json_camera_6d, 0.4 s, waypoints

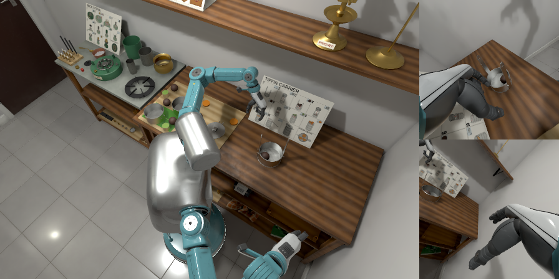R 252 347 813, 26 41 88, 77 -64 7, 96, tips 15 -12 123, 21 106 124, 4 106 125. L 240 -133 1349, -19 65 74, -80 -54 26, 41, tips 15 -8 125, 15 -86 125, 6 -44 74. Base. Camera 1296, -5 -56 -83
{"right": {"position": [0.252, 0.347, 0.813], "rotation": [-0.584, -0.655, 0.479, 0.769, -0.636, 0.067], "gripper": 0.096, "thumb": [0.015, -0.012, 0.123], "index": [0.021, 0.106, 0.124], "middle": [0.004, 0.106, 0.125]}, "left": {"position": [0.240, -0.133, 1.349], "rotation": [-0.569, 0.539, -0.621, -0.799, -0.540, 0.264], "gripper": 0.041, "thumb": [0.015, -0.008, 0.125], "index": [0.015, -0.086, 0.125], "middle": [0.006, -0.044, 0.074]}, "base": [0.000, 0.000, 0.000]}

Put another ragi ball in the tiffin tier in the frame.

{"right": {"position": [0.252, 0.347, 0.812], "rotation": [-0.583, -0.655, 0.480, 0.769, -0.635, 0.068], "gripper": 0.096, "thumb": [0.015, -0.012, 0.123], "index": [0.021, 0.106, 0.124], "middle": [0.004, 0.106, 0.125]}, "left": {"position": [0.171, -0.242, 1.426], "rotation": [-0.193, 0.783, -0.591, -0.977, -0.211, 0.039], "gripper": 0.041, "thumb": [0.015, -0.008, 0.125], "index": [0.015, -0.086, 0.125], "middle": [0.006, -0.044, 0.075]}, "base": [0.000, 0.000, 0.000]}
